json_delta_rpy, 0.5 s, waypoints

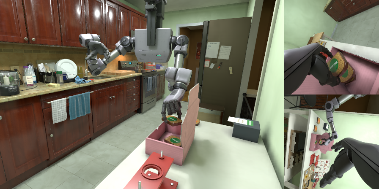R 509 -220 385, 80 29 -53, -34 94 0, 96, tips 15 -12 123, 26 105 124, 5 106 125, -16 106 122, -40 102 103. L 638 240 126, 23 23 -95, -79 61 -5, 43, tips 15 -7 124, 24 -85 126, 5 -45 64, -12 -42 56, -28 -40 51. Base. Camera 1320 286 404, -93 -27 -24, -28 96 2

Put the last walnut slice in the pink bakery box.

{"right": {"position": {"x": -0.3, "y": 0.0, "z": -0.1}, "rotation": {"roll": 0.0, "pitch": 0.1, "yaw": 0.1}, "ring": {"ring_x": 0.0, "ring_y": -0.1, "ring_z": 0.0}}, "left": {"position": {"x": 22.9, "y": -0.2, "z": -1.3}, "rotation": {"roll": 0.9, "pitch": -0.5, "yaw": 6.3}, "grip": 0.29, "thumb": {"thumb_x": 1.2, "thumb_y": -8.8, "thumb_z": 0.0}, "index": {"index_x": -0.8, "index_y": 8.3, "index_z": -0.2}, "middle": {"middle_x": 0.0, "middle_y": 0.0, "middle_z": -0.1}, "ring": {"ring_x": 0.2, "ring_y": 0.4, "ring_z": 0.6}, "little": {"little_x": 0.3, "little_y": 0.3, "little_z": 0.4}}, "base": {"forward": 0.2, "left": 0.1, "turn_left": 0.0}}
